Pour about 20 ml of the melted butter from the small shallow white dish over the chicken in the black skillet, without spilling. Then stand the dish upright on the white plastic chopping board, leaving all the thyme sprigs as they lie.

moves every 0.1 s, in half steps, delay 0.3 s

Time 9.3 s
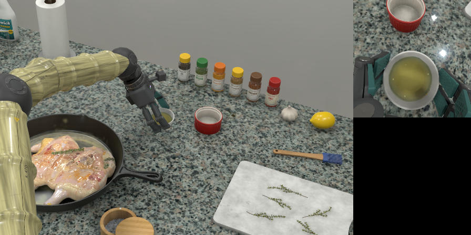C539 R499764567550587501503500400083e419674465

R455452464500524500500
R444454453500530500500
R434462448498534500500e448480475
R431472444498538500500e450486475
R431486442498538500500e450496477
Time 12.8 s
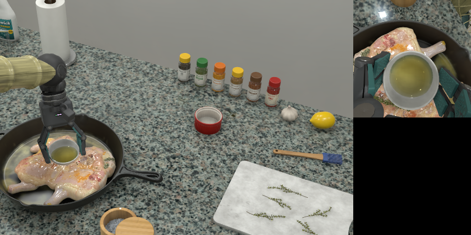C539 R435754513513593467407500463083e377651435

R498514498516500505500e515466493
R498514498514500505500e517466493
R500508498512502505500e517468493
R500504498510502503500e518470496
R500500500508500503500e518470496
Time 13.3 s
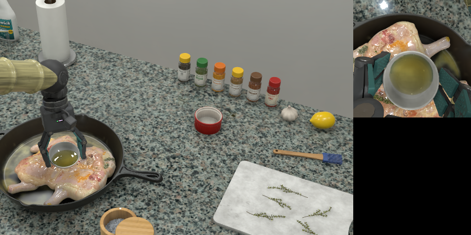C539 R435757513509597476407500463083e379645434

R498498500508498503500e518470496
R500498498508500503500e521470494
R500498498508500503500e521472494
R500498498508500503500e520472496
R500496498508500503500
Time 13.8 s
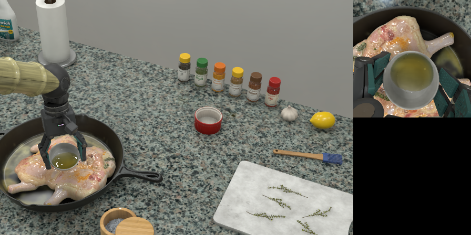C539 R435758513506599484407500463083e384637433

R498498498508500503500
R498498500508500503500
R500498498508500505500
R502500498508500505500
R500500498508500503500
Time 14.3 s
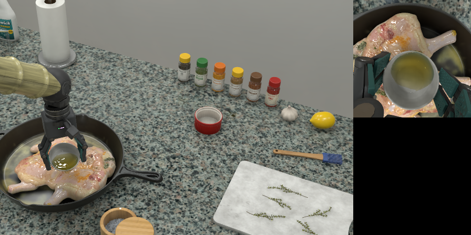C539 R435758513504600491407500463083e388631431

R498498498506500503500
R498498498506500503500
R500498498508500503500
R500498498508500503500
R500498498508500503500
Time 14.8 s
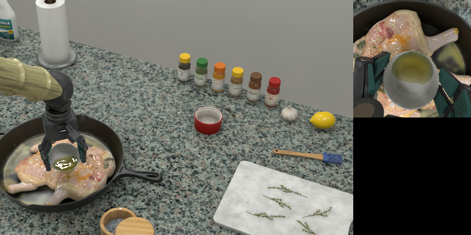C539 R435758512501600498407500463083e389627430

R500498498508500503500
R500498498508500503500
R500498498508500503500
R500500498508500503500e518482496
R500498498506500503500
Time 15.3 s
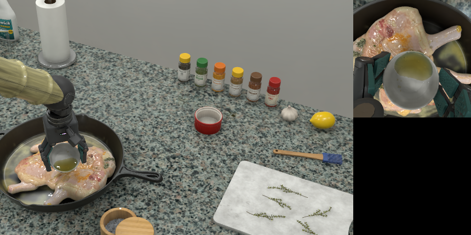C539 R435758512498600505407500463083e392624428

R500498498504500502500
hold
hold
hold
R500498500
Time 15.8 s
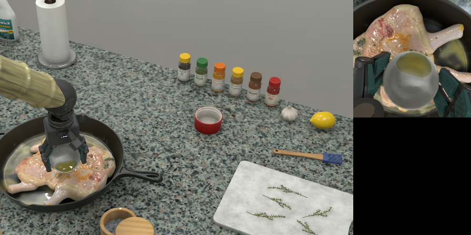C539 R435758512496599510407500463083e395620428

hold
hold
hold
hold
hold
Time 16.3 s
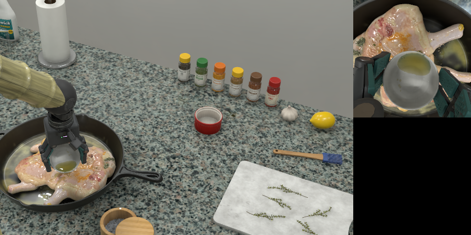C539 R435758512496599510407500463083e395620428

hold
hold
hold
R500498498498500498500
R502498498494500497500
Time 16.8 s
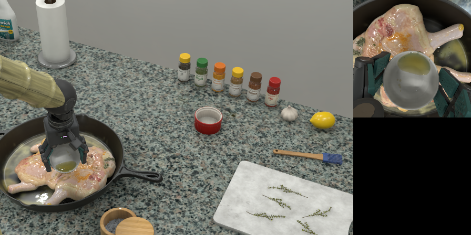C539 R435758512496599510407500463083e395620428

R504496498486500495500
R506494499481500492500
R508492501475500490500
R510492499469500489500e480548524
R512492499465500487500e487550529
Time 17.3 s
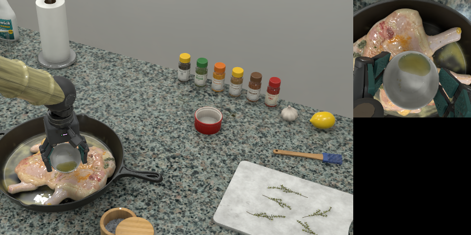C539 R436757511499600503407500463083e393622428

R518492500465500485500e493550532
R530492499467498487500
R546492500467498487500
R572494503471496489500
R592498506477494490500e546534548
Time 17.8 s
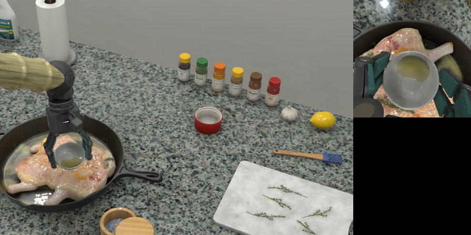C539 R440755511511596474407500463083e388635434

R604498507485492493500e554522543
R610500506492490495500e541530538
R610500506496490498500e525540532
R606502506500490498500e517550532
R608502508500490498500e517556532
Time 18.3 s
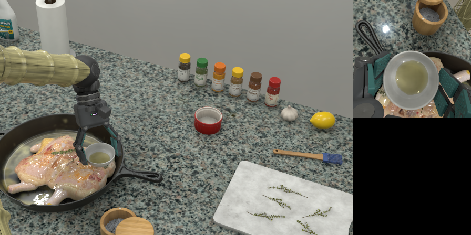C539 R462754513520587455409500458083e397645446

R608504508500490500500e523556532
R608502508502492500500e527558533
R608502508502492498500
R608502508500490498500
R608502508502490498500
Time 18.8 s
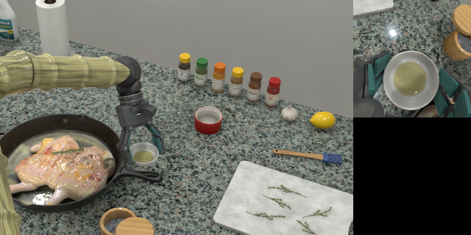C539 R492755515524586456413499450083e405658456

R610504506502490500500e560532528
R608502508502490500500e560536526
R606504508500490498500e572526525
R606502508500492498500
R608504506502490500500
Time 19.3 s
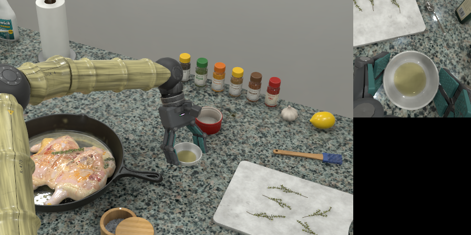C539 R521756518528587458418499443083e420667464

R608508506502490500500e577532517
R604512507502492498500e573546517
R596518509502492498500
R578526505
R560532503502496500500
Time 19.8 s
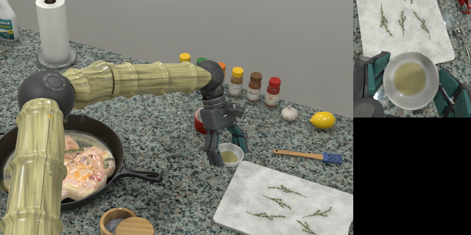C539 R550758520531586460422499437083e441674470

R538536503502496500500
R522538502
R510530501
R504516498
R500504498
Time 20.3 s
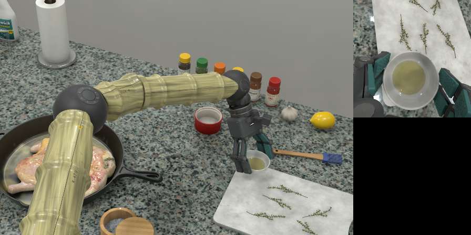C539 R568766522533587462425499434083e457684472

hold
hold
R498498500
hold
hold
